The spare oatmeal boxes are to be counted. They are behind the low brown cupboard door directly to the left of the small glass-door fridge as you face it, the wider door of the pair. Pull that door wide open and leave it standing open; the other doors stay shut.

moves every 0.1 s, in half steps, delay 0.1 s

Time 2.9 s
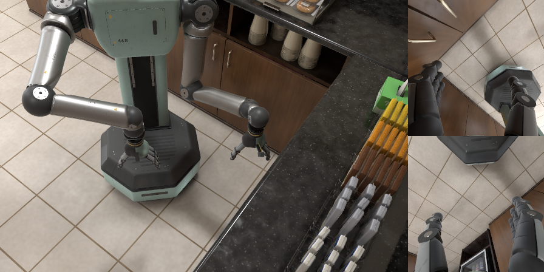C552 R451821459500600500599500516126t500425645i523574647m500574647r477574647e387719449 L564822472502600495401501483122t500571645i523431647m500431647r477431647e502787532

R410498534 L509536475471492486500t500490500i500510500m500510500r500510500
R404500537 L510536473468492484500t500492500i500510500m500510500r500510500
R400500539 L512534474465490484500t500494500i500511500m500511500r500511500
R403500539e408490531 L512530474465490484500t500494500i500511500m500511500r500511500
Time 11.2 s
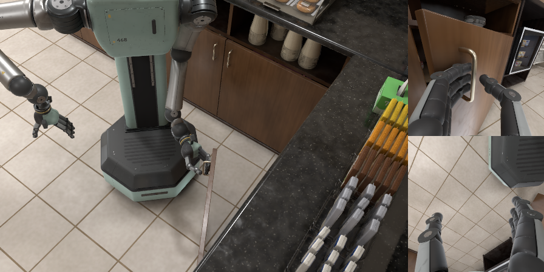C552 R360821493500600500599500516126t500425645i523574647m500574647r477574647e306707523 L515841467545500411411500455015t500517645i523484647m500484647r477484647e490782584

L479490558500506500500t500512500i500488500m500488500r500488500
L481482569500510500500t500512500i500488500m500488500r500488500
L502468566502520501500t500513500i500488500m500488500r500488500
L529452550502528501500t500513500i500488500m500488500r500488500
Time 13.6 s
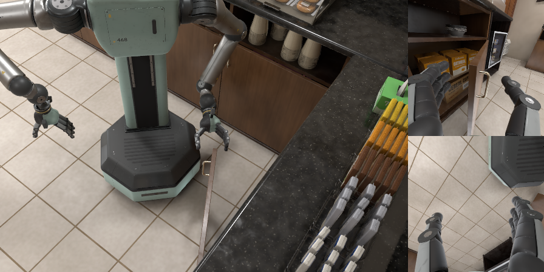C552 R360821493500600499599500516126t500425645i523574647m500574647r477574647e306706523 L525822486507505400400500493099t500559645i523442647m500442647r477442647e551764599

L509500451500504500500e511514469
L511498436500504500500e510516463
L506498432500504500500
L498498434500504500500
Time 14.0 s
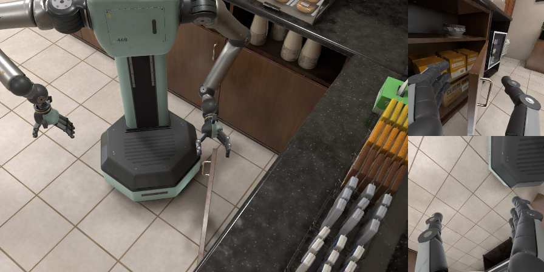C552 R360821493500600499599500516126t500425645i523574647m500574647r477574647e306706523 L526822478506505400400500494099t500559645i523442647m500442647r477442647e554766591

L484498456500504500500
L466498482
L456500505
L455498511502502501500
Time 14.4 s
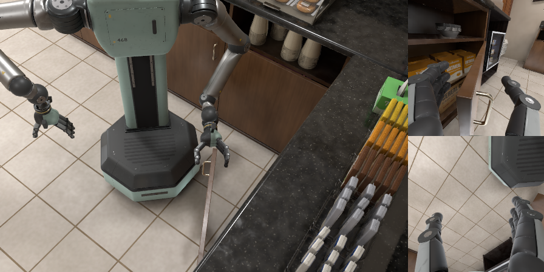C552 R361821493500600500599500516126t500425645i523574647m500574647r477574647e306706523 L523822466503505400400500497099t500559645i523442647m500442647r477442647e553770586

L452500514503506499500
L447500515503508499500
L431500517503510499500
L417498517504514501500e489506498
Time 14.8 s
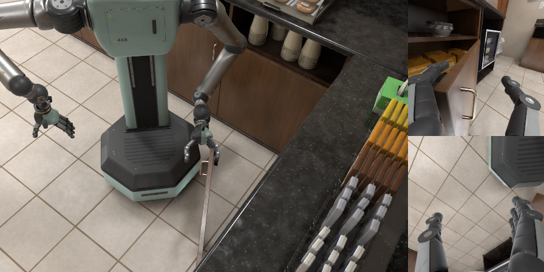C552 R361821493500600500599500516126t500425645i523574647m500574647r477574647e306707523 L512822468499507400400500501100t500559645i523442647m500442646r477442647e550772587

L406498515504516501500e490508493
L402498515506518499500
L397500511507520500500
L396500508507520500500
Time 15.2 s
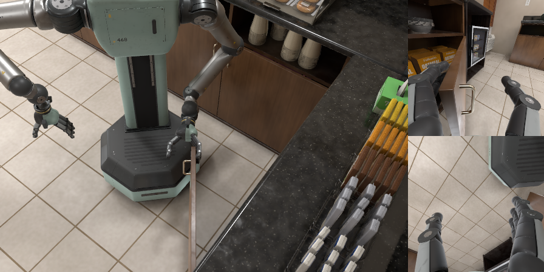C552 R360821493500600500599500516126t500425645i523574647m500574647r477574647e306706522 L492822471489510401401500512100t500559645i523442647m500441646r477441647e546774587

L398498502507520500500
L398498498507522497500e479520474
L397498492507522497500e478524469
L400500489508520498500e473524465
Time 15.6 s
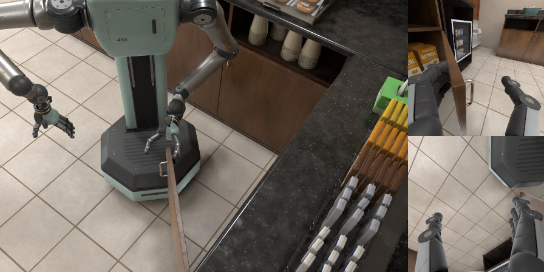C552 R360821493500600500599500516126t500425645i523574647m500574647r477574647e306706522 L469822472474515405404500526100t500559645i523441647m500442646r477441647e541778583

L398498483508522498500
L399498479507522497500
L404500475507522497500
L404498471507522497500
